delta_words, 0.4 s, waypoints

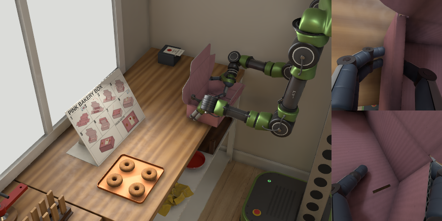R 258 1382 1973, -81 45 -38, -56 -40 72, 73, tips 0 -43 145, 12 49 146, -12 46 147. L 153 1386 1763, -41 84 35, 49 -13 86, 4, tips 0 11 142, 12 -10 144, -12 -11 144. Base. Camera 1414, 0 61 79, 100 0 0

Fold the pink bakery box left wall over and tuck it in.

R left 1 down 12 away 2 tipaway 3 cw 1 open 4t500495501i500497500m500500500 L left 1 up 4 tipaway 4 tipright 2 close 4t500483491i500512494m500519492 B500500500
